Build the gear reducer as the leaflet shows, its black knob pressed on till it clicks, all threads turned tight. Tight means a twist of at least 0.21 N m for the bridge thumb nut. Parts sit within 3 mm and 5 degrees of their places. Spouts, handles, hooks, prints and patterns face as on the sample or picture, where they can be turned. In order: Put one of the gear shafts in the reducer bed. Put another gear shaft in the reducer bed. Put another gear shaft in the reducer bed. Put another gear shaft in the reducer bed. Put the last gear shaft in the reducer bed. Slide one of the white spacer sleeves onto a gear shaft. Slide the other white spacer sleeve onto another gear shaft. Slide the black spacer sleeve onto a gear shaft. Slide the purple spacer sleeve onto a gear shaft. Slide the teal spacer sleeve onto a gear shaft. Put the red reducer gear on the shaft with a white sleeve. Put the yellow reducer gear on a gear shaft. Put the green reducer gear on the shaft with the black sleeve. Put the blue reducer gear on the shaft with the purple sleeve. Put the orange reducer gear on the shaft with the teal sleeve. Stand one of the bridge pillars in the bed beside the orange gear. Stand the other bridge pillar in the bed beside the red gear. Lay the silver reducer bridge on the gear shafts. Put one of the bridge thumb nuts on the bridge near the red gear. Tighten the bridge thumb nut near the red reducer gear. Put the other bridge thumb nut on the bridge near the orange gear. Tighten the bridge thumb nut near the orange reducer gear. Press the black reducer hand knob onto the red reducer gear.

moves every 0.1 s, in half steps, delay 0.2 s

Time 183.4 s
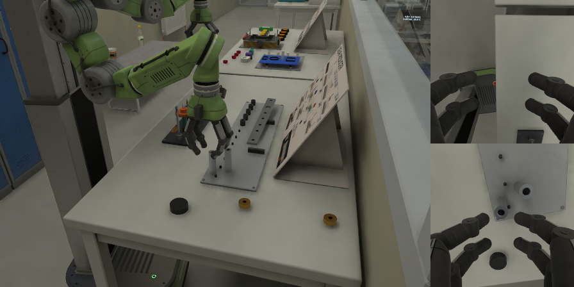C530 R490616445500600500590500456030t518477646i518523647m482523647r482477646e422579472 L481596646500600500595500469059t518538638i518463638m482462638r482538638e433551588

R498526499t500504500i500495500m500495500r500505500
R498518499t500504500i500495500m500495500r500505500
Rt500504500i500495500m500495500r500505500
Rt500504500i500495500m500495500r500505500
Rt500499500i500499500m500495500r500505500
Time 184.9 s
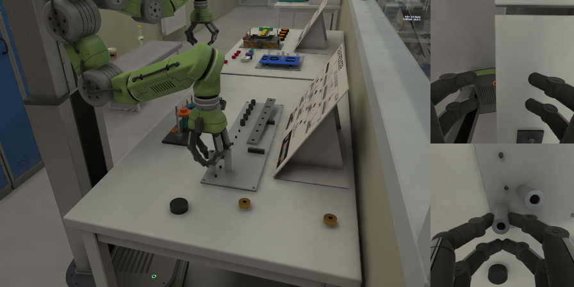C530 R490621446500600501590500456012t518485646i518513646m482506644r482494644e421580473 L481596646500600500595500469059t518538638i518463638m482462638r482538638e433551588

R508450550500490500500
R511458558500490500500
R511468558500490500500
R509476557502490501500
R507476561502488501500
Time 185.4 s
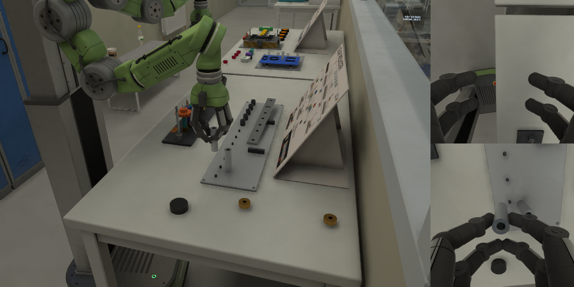C530 R493609456501600500592499462012t518485646i518513646m482506644r482494644e423575474 L481596646500600500595500469059t518538638i518463638m482462638r482538638e433551588

R502474567500488500500
R487470576501484498500
R471468577503482499500
R458468567502484501500
R451472550502486501500
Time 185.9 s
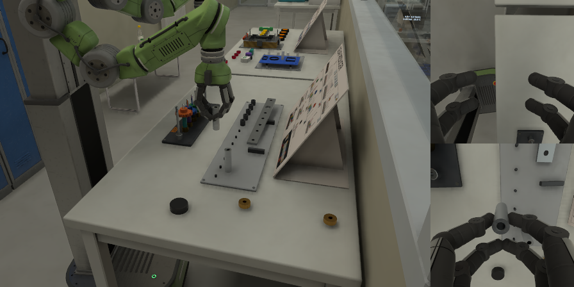C530 R493601477500600500597499475012t518485646i518513646m482506644r482494644e420566477 L481597646500600500595500469059t518538638i518463638m482462638r482538638e433551588

R451478535502488501500
R453482525502490501500
R454484519500492500500
R451486520500492500500
R441484524502488501500
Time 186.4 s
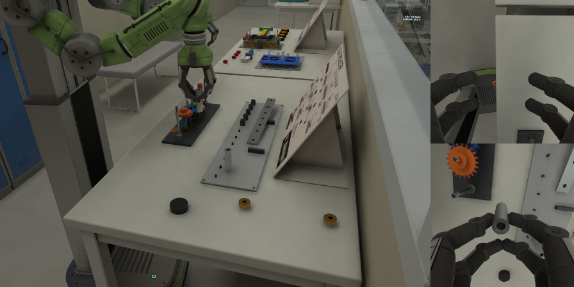C530 R480595488500600500599500487012t518485646i518513646m482506644r482494644e408560476 L481597646500600500595500469059t518538638i518463638m482462638r482538638e434551588

R433484526502486501500
R446492522e456476482 Le500502500
R467500514500496500500
R484504506
R496508500501498503500
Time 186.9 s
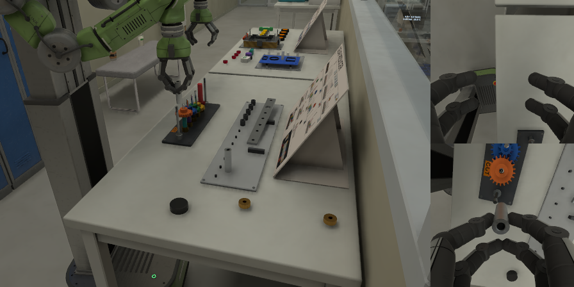C530 R467592494501600500600499495012t518485646i518513646m482506644r482494644e397556473 L481597646500600500595500469059t518538638i518463638m482462638r482538638e434551588

hold
hold
hold
hold
hold
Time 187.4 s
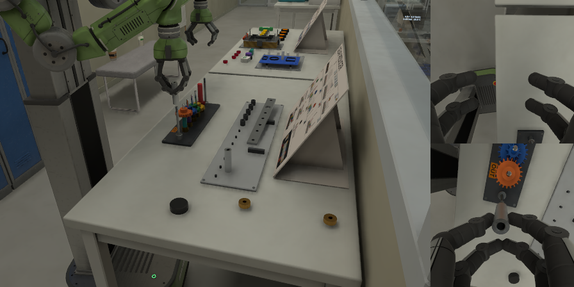C530 R465593495500600500600500497012t518485646i518513646m482506644r482494644e396556472 L481597646500600500595500469059t518538638i518463638m482462638r482538638e434551588

hold
R497500497
hold
hold
hold
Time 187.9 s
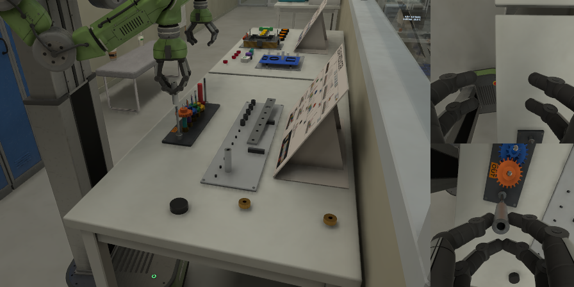C530 R465593495500600500600500497012t518485646i518513646m482506644r482494644e396556472 L481596646500600500595500469059t518538638i518463638m482462638r482538638e434551588

R501506503
R503512503
R501514503
R500516500
R500524500
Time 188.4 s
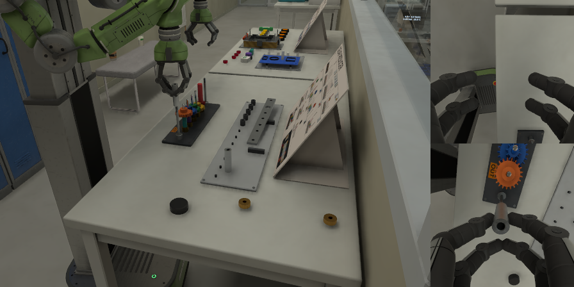C530 R465594496500600500600500497012t518485646i518513646m482506644r482494644e397557472 L481596646500600500595500469059t518538638i518463638m482462638r482538638e434551588

R498534499
R498546499
R499556497
R499558497
R498556499
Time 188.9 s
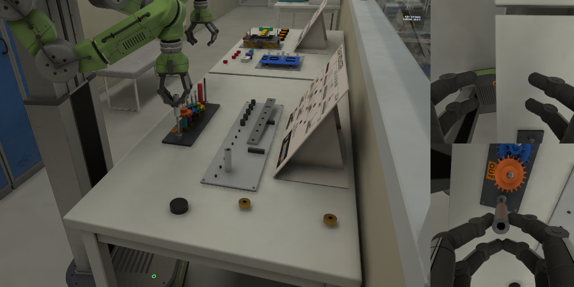C530 R465606496500600500600500497012t518485646i518513646m482506644r482494644e396565472 L481596646500600500595500469059t518538638i518463638m482462638r482538638e434551588

R498548499
R500538500
R498526499t500512495i500484494
R498516499
hold
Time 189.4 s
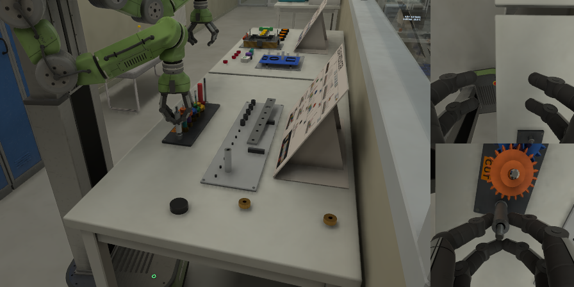C530 R465618496500600500600500497012t518485646i518513646m482506644r482494644e394570471 L481596646500600500595500469059t518538638i518463638m482462638r482538638e434551588

hold
Rt500509496i500488495m500493497r500507497
Rt500503499i500496499m500498499r500502499
Rt500499500i500501500m500501500r500499500
Rt500499500i500501500m500501500r500499500
Rt500498500i500502500m500502500r500498500
R498496499t500498500i500502500m500502500r500498500
R498482499t500494500i500507500m500508501r500492501
R499462497t500494500i500507500m500512502r500488502
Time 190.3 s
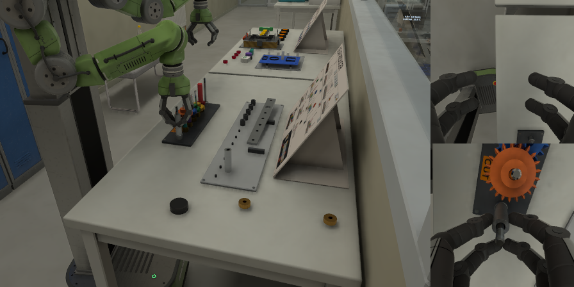C530 R465619496500600500600500497016t518483646i518515647m482508644r482492644e394571471 L481597646500600500595500469059t518538638i518463638m482462638r482538638e434551588

R502438496t500497500m500512502r500489502
R506422492r500492501
R513428482499496502500m500505501r500495501
R522444471499490502500
R528468462500488500500
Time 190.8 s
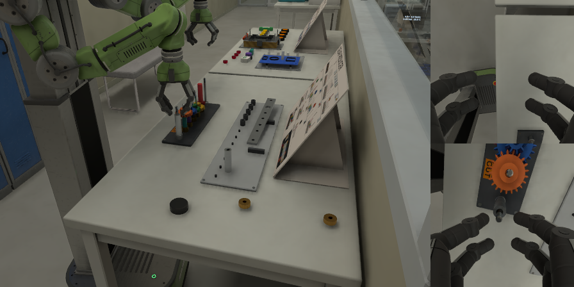C530 R466604494500600501600500497029t518477646i518522647m482521646r482479646e397564473 L481596646500600500595500469059t518538638i518463638m482462638r482538638e434551588

R532488460500488500500
R531502461498490499500
R528510462498490499500
R530514459498488499500
R535518452498486499500
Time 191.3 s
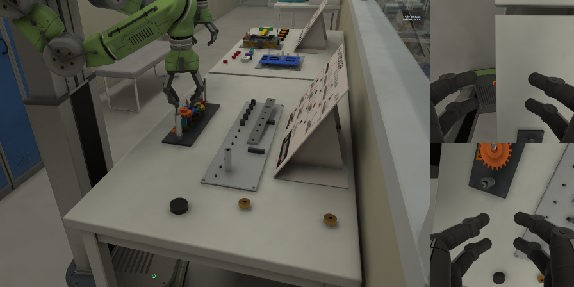C530 R475599485499600500600501508029t518477646i518523647m482522646r482478646e403561476 L481597646500600500595500469059t518538638i518463638m482462638r482538638e434551588

R546524442501484498500
R556528431501480498500
R561530425499478497500
R561530425498478499500
R557528427498478499500
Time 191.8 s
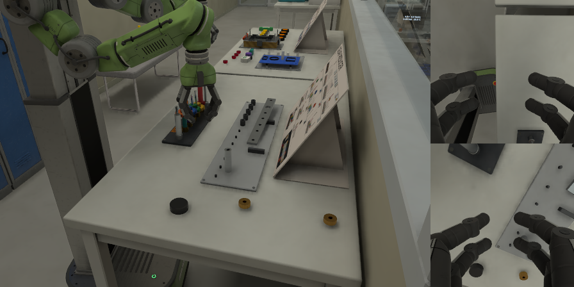C530 R487605469499600501597500524029t518477646i518523647m482522646r482478646e416563476 L481596647500600500595500469059t518538638i518463638m482462638r482538638e434551588

R553526432499480497500
R543522445499484497500
R533516458499488497500
R522510471499492497500
R513506482499494497500
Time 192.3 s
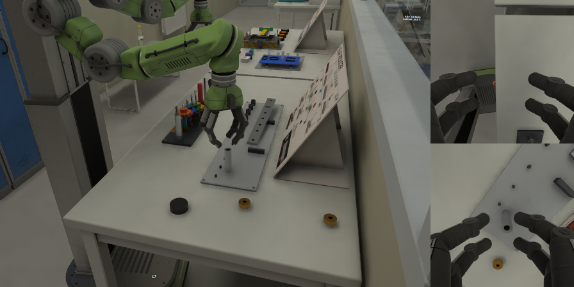C530 R501612453499600501592500540029t518477646i518523647m482522646r482478646e428564472 L481597646500600500595500469059t518538638i518463638m482462638r482538638e434551588

R504502491
R499500497
hold
hold
hold
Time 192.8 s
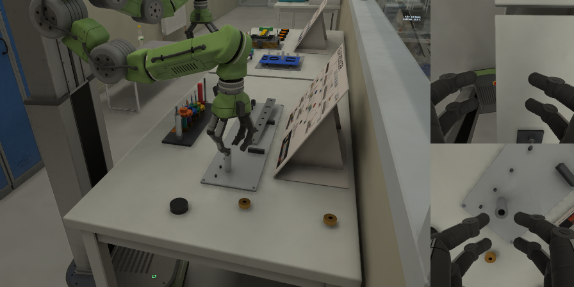C530 R505614448500600500590499544029t518477646i518523647m482522646r482478646e432564470 L481596646500600500595500469059t518538638i518463638m482462638r482538638e433551588

R497512501
R495524502499500502500t500502500i500496499m500498500r500502500
R497530501t500504500i500494499m500495500r500504500
R497532501t500504500i500494500r500505500
R498526499t500504500i500496500m500495500r500505500
R498518499t500504500i500496500m500495500r500505500
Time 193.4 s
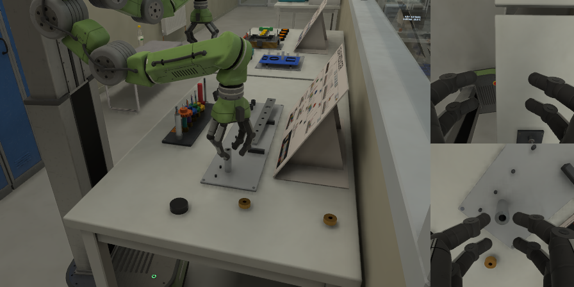C530 R505619448499600500590501544025t518479646i518520646m482521646r482479646e432565471 L481596646500600500595500469059t518538638i518463638m482462638r482538638e434551588

R498510499t500504500i500495500m500495500r500505500
Rt500504500m500495500r500505500
Rt500499500i500501500m500495500r500505500
Rt500501500i500497499m500499500r500501500
Rt500506497i500491496m500494497r500506497
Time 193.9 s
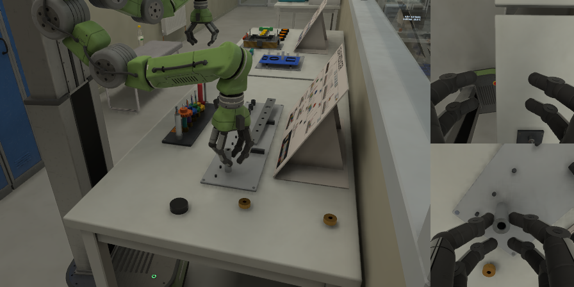C530 R505623448500600500590500544015t518484647i518515647m482514647r482486646e431567471 L481596646500600500595500469059t518538638i518463638m482462638r482538638e434551588

Rt500511496i500484494m500489495r500511495
Rt500513495i500482492m500486493r500514493
Ri500483493m500490495r500510495
Ri500483493r500509496
hold
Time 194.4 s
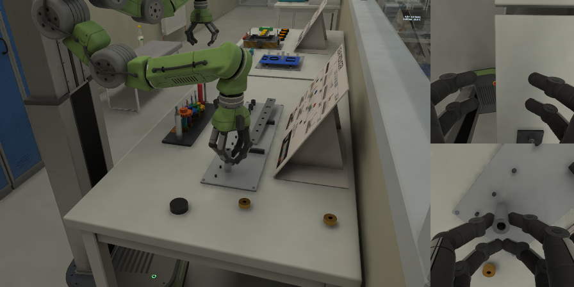C530 R505623448500600500590500544012t518485646i518514646m482506644r482494644e431567471 L481596646500600500595500469059t518538638i518463638m482462638r482538638e434551588

R497498501
R497490501
R498480505500496500500
R494474522500488500500
R491470538500478500500
R491472549500472500500
